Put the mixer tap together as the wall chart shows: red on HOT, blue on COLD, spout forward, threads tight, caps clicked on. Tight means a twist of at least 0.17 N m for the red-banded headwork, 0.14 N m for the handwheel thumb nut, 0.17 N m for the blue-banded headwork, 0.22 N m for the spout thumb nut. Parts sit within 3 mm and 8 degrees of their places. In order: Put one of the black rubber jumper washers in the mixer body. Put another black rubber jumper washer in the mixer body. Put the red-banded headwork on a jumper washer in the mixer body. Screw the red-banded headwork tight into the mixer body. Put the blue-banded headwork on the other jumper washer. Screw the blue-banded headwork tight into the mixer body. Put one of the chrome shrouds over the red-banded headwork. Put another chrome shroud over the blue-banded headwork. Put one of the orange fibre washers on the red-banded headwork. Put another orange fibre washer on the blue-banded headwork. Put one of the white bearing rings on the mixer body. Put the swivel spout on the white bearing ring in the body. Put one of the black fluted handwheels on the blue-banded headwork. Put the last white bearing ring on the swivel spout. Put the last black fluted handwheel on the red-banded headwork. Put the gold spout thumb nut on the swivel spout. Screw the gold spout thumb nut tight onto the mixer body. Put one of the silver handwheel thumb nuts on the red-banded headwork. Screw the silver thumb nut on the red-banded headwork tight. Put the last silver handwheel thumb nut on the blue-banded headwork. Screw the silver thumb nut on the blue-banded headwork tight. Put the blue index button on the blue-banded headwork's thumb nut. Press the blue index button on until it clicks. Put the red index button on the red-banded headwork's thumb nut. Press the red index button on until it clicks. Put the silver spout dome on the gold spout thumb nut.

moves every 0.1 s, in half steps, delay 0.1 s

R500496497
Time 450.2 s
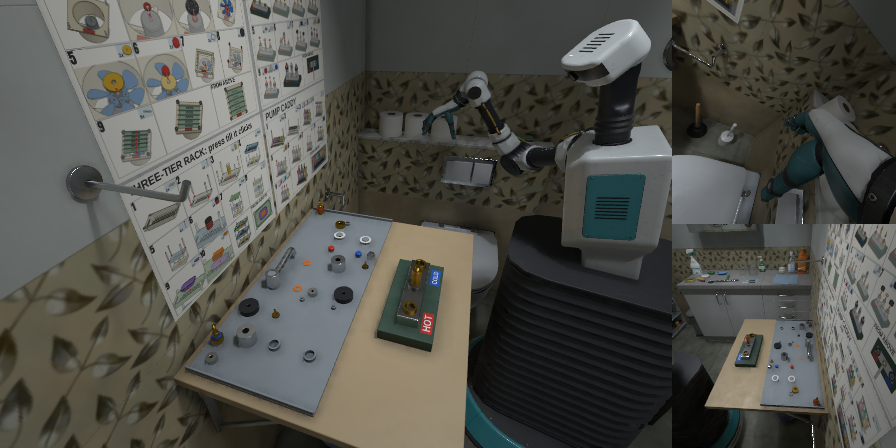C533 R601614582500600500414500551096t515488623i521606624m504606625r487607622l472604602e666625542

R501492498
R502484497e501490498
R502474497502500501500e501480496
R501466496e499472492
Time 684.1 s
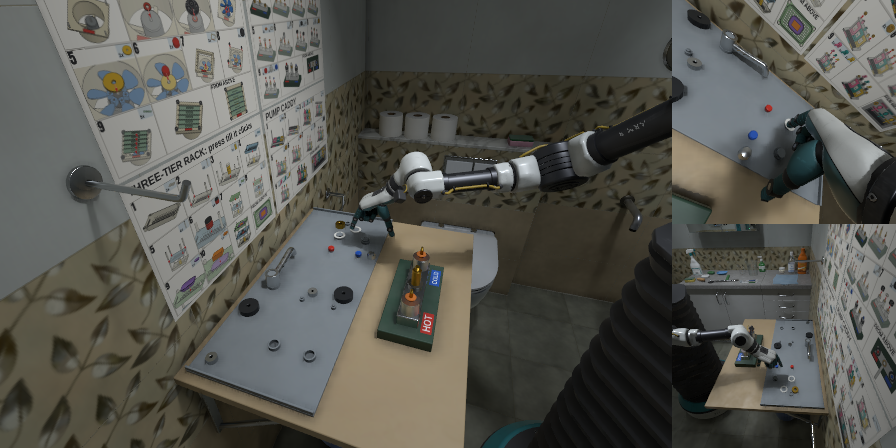C533 R523638454499600501406499534072t515488623i515606624m506544575r490540566l479539560e624582427

B522452500
B521454500
B517464499
B511476499
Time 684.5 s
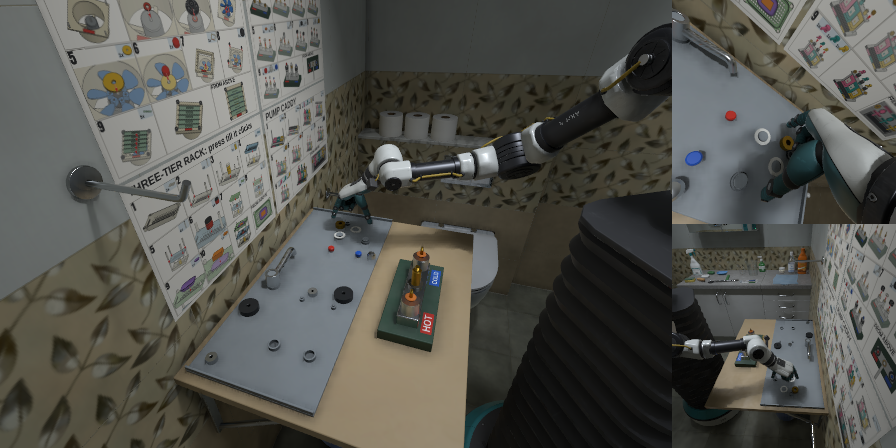C533 R509641474500600500406500534072t515488623i515606624m506544575r490540566l479539560e612582445

hold
hold
hold
hold
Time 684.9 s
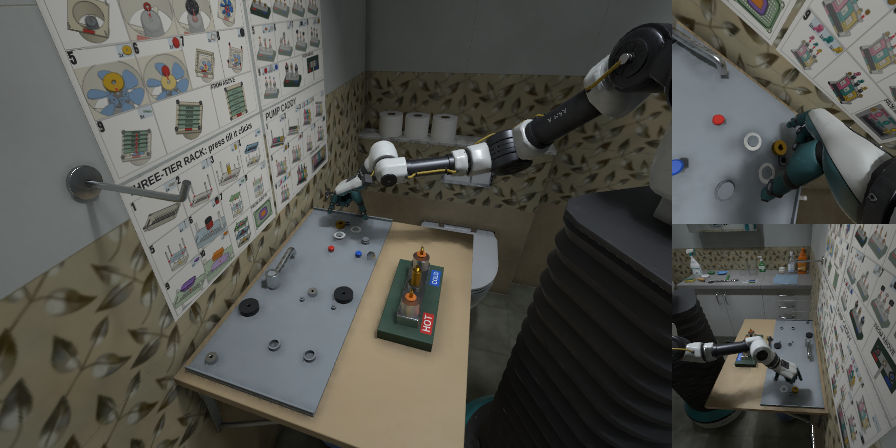C533 R507639476500600501406500534072t515488623i515606624m506544575r490540566l479539560e609582451

hold
hold
hold
hold
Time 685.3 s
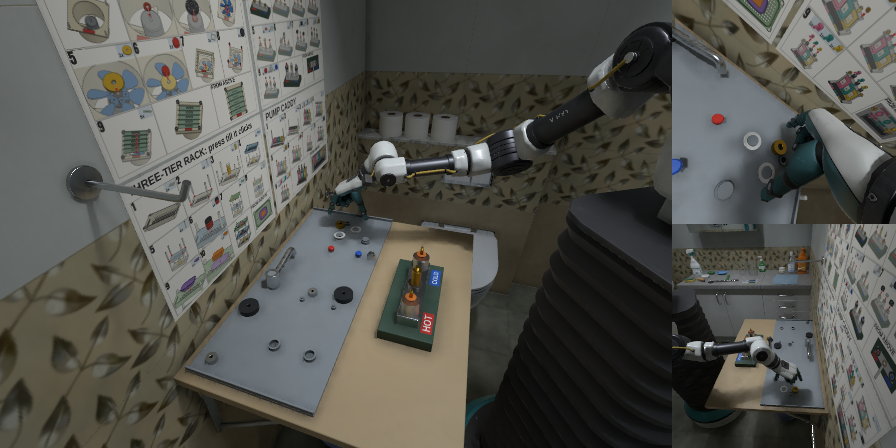C533 R507640477500600500406500534072t515488623i515606624m506544575r490540566l479539560e608582450

hold
hold
hold
hold
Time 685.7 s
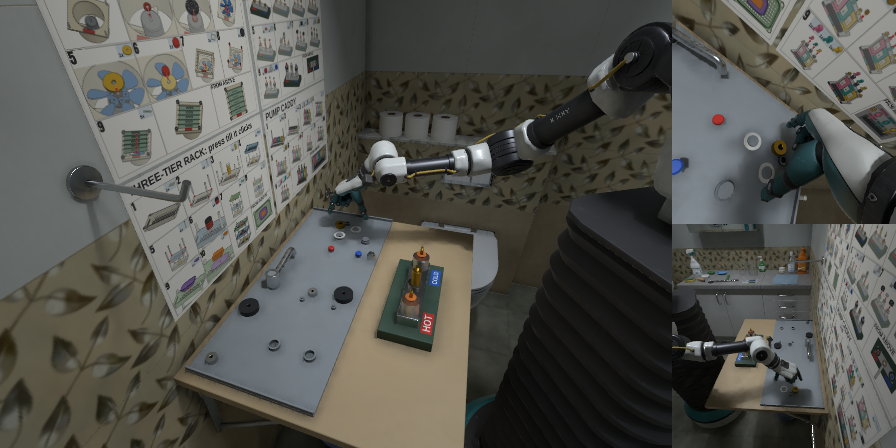C533 R507640477500600501406500534072t515488623i515606624m506544575r490540566l479539560e608582450

hold
R503500500500514500500t500515501i499483500
R507502500500530500500t500516501i499482499
R513510499500554500500t500514499i500484495
R516514502500574500500t500509493i501486483
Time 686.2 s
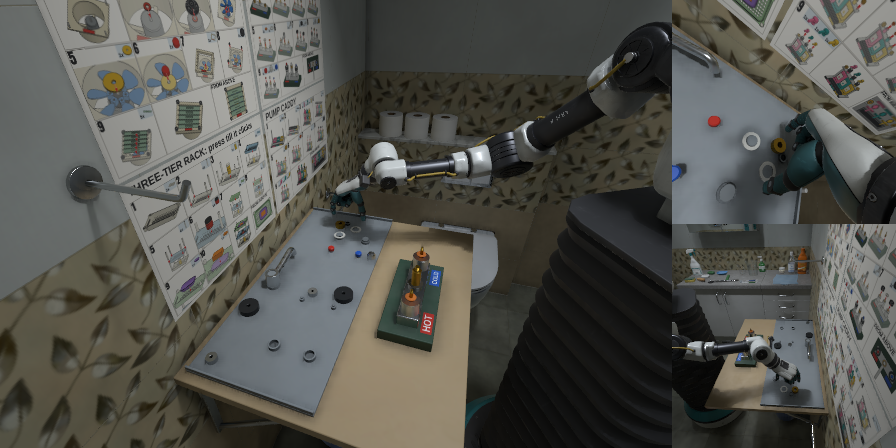C533 R508640477500600500410500544054t515499625i515591624m506544575r490540566l479539560e608583449

R516520502500584500500t500511486
R518520503501588498500t501510484i500497492
R519522501501590498500t501505493i500501500
R519520501501588498500t500503499i501496498m500500498r500500499l500500499
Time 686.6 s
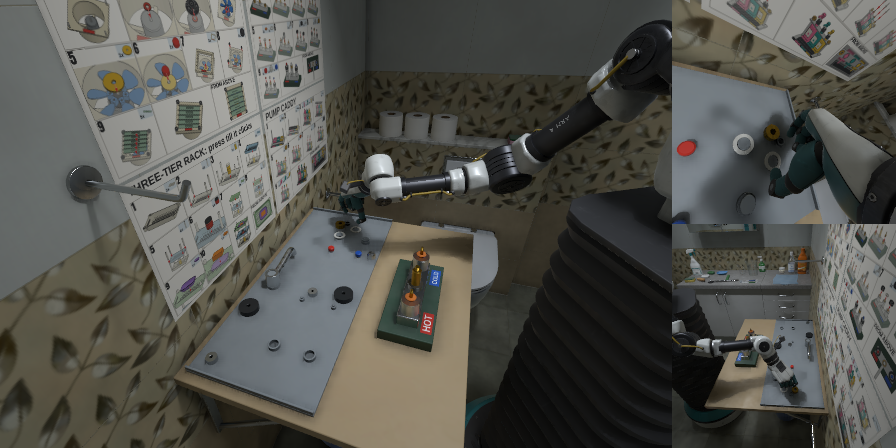C533 R511645478500600499450501586033t516513612i516578608m506544575r490540566l479539560e603589438

R516518502503576500500t499500500i500499499m500500499r500499500
R512516501503558500500t499504498i500496499m500500499r500500499
R508518499500534500500t500501496i500502500m500500501r500500501l500500501
R506516499500514500500l500500501
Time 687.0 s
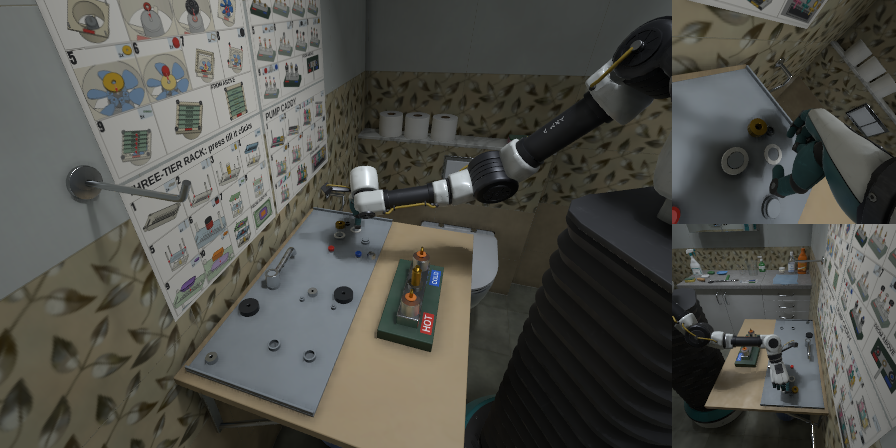C533 R514650479500600500502500600030t515516610i516577608m506544573r490540566l479539559e590587428

R504516498
R504512498
R503508500
R501504498
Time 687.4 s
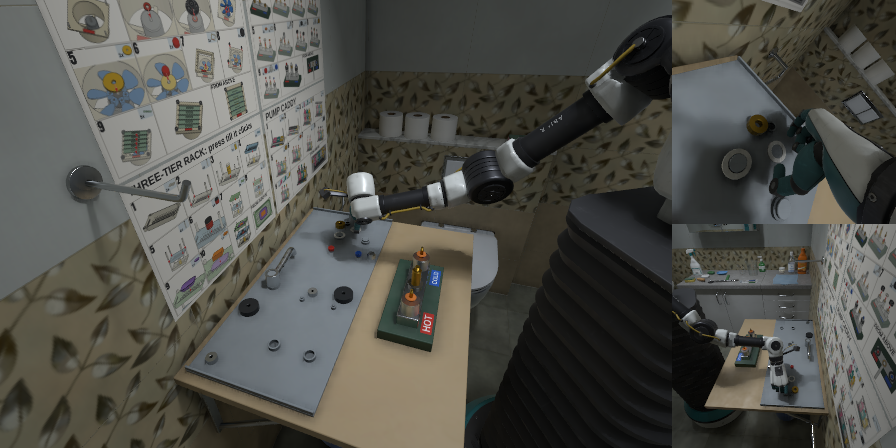C533 R514654479500600500508500600030t516516607i516578608m506544574r490540567l478539560e587586426

R501500498
hold
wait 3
R502496501
hold
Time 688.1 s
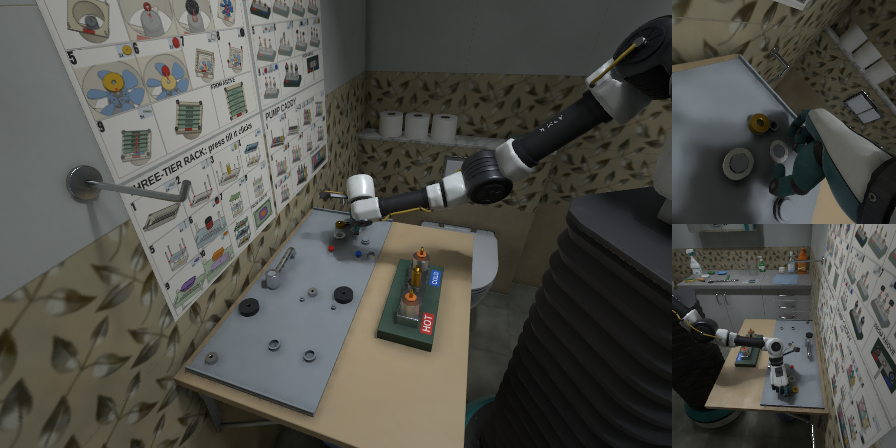C533 R514655479500600500508500600030t516516607i516578608m506544574r490540567l478539560e586586425

hold
hold
R504498498
R507502497
R507506497
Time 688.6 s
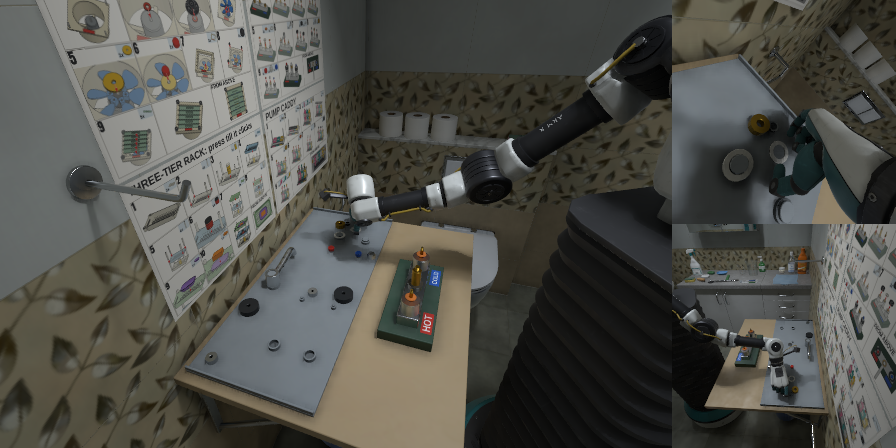C533 R514655479500600500508500600030t516516607i516578608m506544574r490540567l478539560e586586425

R504508498
R502510497
R502510497
hold
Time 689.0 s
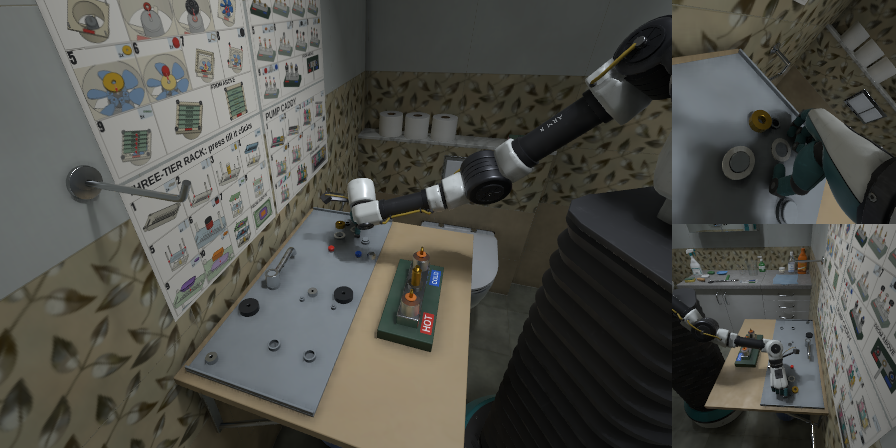C533 R515658479500600500508500600029t516516607i516578607m506544574r490540567l478539560e585586424

hold
Rt501505500i500495500
hold
hold
R501502496t501504500i501495501
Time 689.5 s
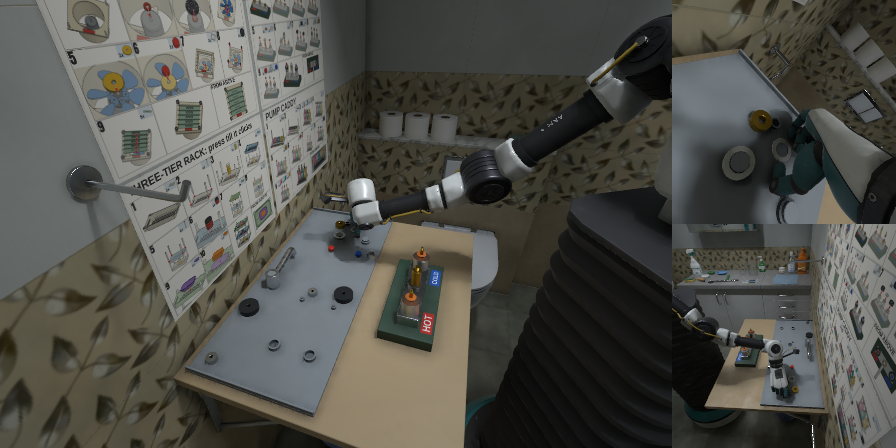C533 R515658479500600500508500600026t516519607i516576607m506544574r490540567l478539560e585585424

hold
R502502494i500495501
Ri500495500
Rt500501500
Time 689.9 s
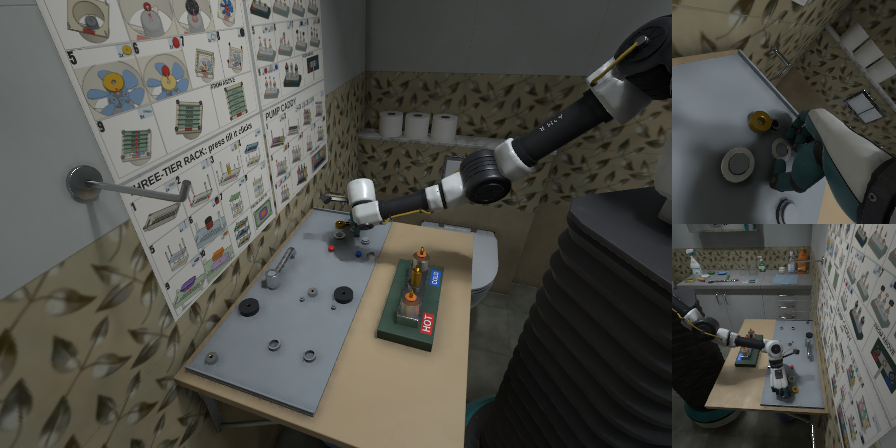C533 R515658480500600501508499600021t517523607i517573608m506544574r490540567l478539560e585585424

Rt500503500i501495500
Ri500495500
Rt500503500i500498500
Rt500500499r500500499l500500499
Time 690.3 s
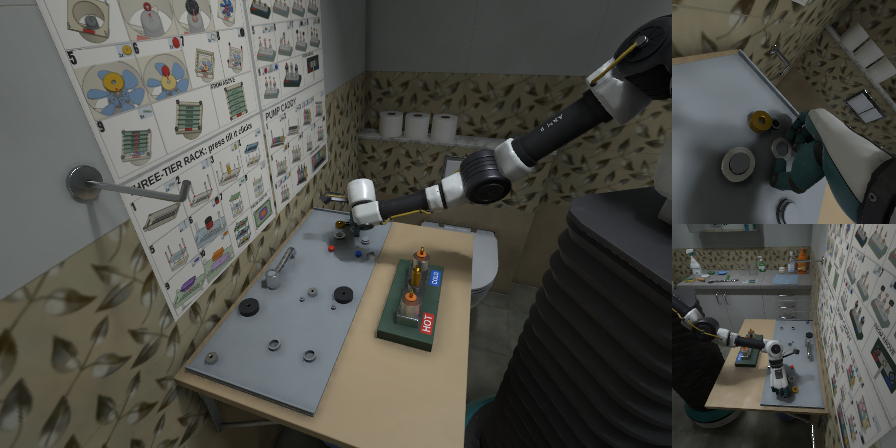C533 R515658479500600501508499600018t517524607i517570608m506544574r490540567l478539560e585585424

Rt500502499i501496499m500500497r500500497l501500497
hold
Rt500503499m500500497r500500497
Rm500500497r500500497l501500497
Rm500500497r500500497
Rm500500497r500500497
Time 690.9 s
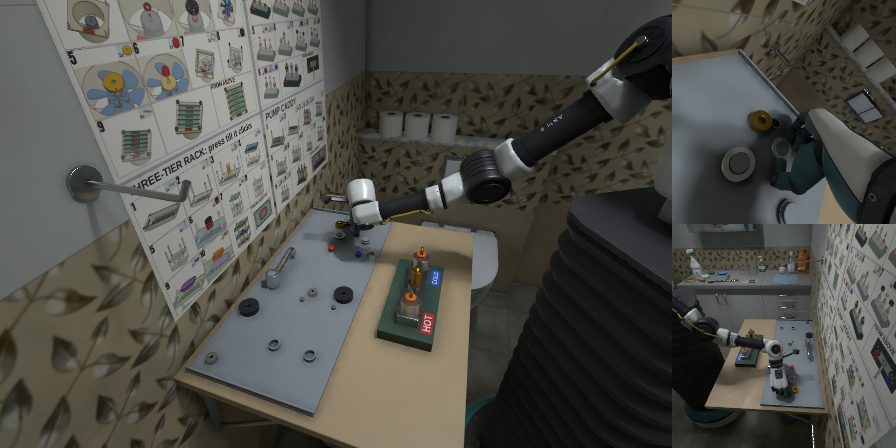C533 R515658480500600500508500600018t517524606i517570607m506544570r490540562l479539556e585585424

Rm500500497r500500497l500501498
hold
R502496494m500500497r500501498
R502490494
R502482497i500496499m500501498l500501499
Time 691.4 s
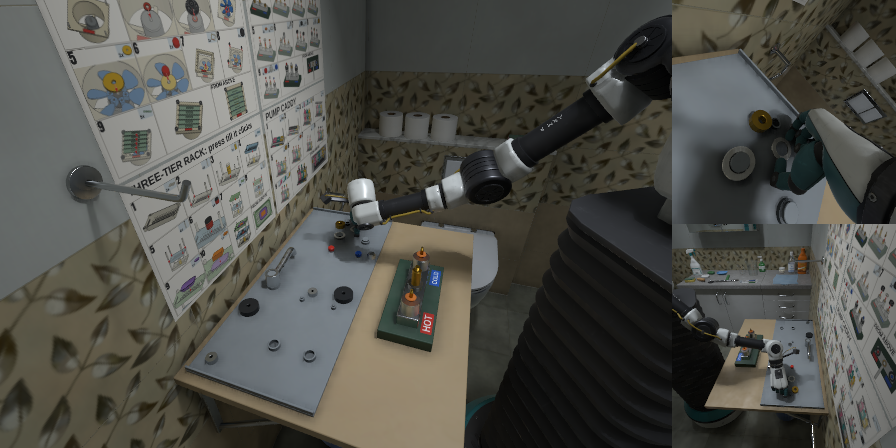C533 R515658479500600500508500600017t517524606i517569607m506544566r491540559l479540553e585586424

R502472497i500495499r499501499
R507466487500492500500
R512464474500482500500
R519466460500474500500
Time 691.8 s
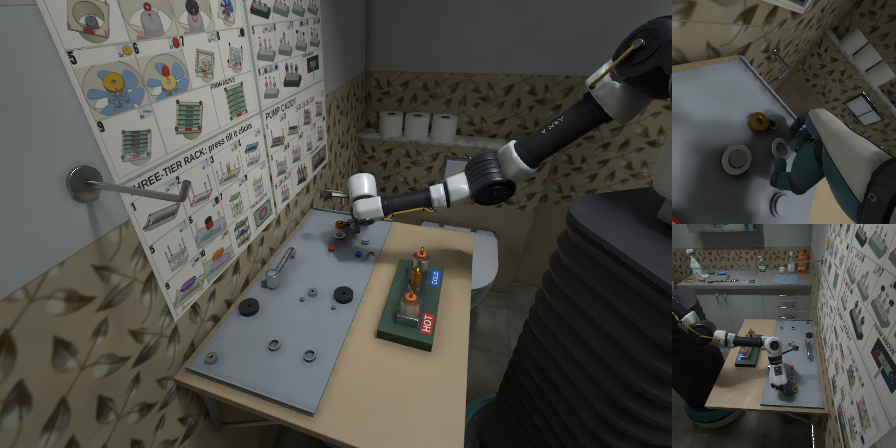C533 R515653477500600500504500600018t517524606i517569608m506545564r490541558l479541552e589587426

R522464449500468500500
R525464442500462500500
R526462433498458499500
R528462427498452499500
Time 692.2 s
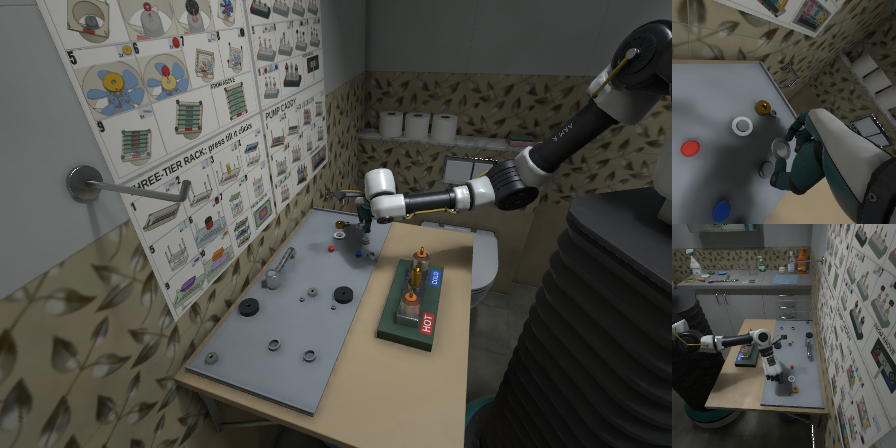C533 R520646466500600501479499598018t517524606i517569608m506545564r490541558l479541552e604594430

R533460417498446499500
R537458408500440500500
R537456401500436500500
R539456395498432499500
